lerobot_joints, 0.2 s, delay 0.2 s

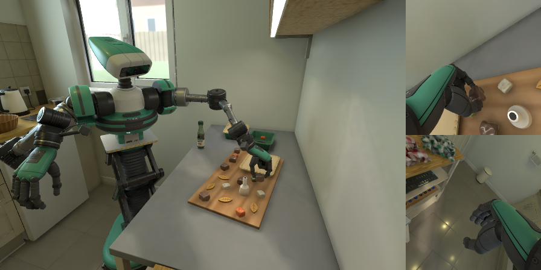R joints 51 54 -24 113 35 -109 61, 521 -349 176, 0 0 -100, 78 -63 0, 40, tips 15 19 124, 21 74 125, 4 74 126, -12 75 122, -27 77 109. L joints 100 46 -103 74 57 -75 88, 647 362 69, 0 0 -100, -62 -79 0, 18, tips 15 -23 125, 15 -69 125, 7 -43 65, -10 -41 59, -21 -40 53. Torso joints 241. Base. Camera 1139 -245 540, -78 51 -36, 55 84 0
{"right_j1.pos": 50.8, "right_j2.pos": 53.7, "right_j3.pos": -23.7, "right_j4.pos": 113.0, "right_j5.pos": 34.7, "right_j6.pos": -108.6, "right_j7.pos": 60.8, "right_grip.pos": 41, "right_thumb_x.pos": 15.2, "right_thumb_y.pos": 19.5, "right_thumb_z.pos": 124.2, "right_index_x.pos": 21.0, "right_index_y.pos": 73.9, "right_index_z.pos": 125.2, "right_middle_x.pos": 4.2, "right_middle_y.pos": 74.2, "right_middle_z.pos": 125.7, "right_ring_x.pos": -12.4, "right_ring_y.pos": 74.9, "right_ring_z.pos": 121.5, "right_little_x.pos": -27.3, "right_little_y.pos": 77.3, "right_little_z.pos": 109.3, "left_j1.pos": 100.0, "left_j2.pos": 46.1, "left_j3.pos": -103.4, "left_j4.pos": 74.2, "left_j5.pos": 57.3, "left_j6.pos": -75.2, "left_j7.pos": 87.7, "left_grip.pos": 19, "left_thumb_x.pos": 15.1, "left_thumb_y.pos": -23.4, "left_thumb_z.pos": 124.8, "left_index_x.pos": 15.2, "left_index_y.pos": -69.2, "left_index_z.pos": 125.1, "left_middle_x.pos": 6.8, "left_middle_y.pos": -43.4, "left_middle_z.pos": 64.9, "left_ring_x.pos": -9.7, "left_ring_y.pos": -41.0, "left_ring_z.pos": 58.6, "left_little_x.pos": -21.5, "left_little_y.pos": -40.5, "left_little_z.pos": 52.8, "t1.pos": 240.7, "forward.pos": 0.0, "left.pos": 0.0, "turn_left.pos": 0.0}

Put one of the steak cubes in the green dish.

{"right_j1.pos": 50.7, "right_j2.pos": 53.7, "right_j3.pos": -23.6, "right_j4.pos": 112.9, "right_j5.pos": 34.7, "right_j6.pos": -108.5, "right_j7.pos": 60.8, "right_grip.pos": 42, "right_thumb_x.pos": 14.7, "right_thumb_y.pos": 18.8, "right_thumb_z.pos": 124.4, "right_index_x.pos": 20.9, "right_index_y.pos": 74.3, "right_index_z.pos": 126.0, "right_middle_x.pos": 4.2, "right_middle_y.pos": 74.1, "right_middle_z.pos": 125.7, "right_ring_x.pos": -12.4, "right_ring_y.pos": 75.2, "right_ring_z.pos": 121.5, "right_little_x.pos": -27.6, "right_little_y.pos": 77.3, "right_little_z.pos": 109.3, "left_j1.pos": 104.5, "left_j2.pos": 63.5, "left_j3.pos": -105.3, "left_j4.pos": 89.2, "left_j5.pos": 56.8, "left_j6.pos": -72.8, "left_j7.pos": 81.0, "left_grip.pos": 3, "left_thumb_x.pos": 15.9, "left_thumb_y.pos": -30.9, "left_thumb_z.pos": 123.3, "left_index_x.pos": 15.9, "left_index_y.pos": -62.7, "left_index_z.pos": 124.2, "left_middle_x.pos": 6.8, "left_middle_y.pos": -44.4, "left_middle_z.pos": 64.2, "left_ring_x.pos": -9.7, "left_ring_y.pos": -41.9, "left_ring_z.pos": 57.8, "left_little_x.pos": -21.2, "left_little_y.pos": -40.5, "left_little_z.pos": 52.6, "t1.pos": 241.0, "forward.pos": 0.0, "left.pos": 0.0, "turn_left.pos": 0.0}
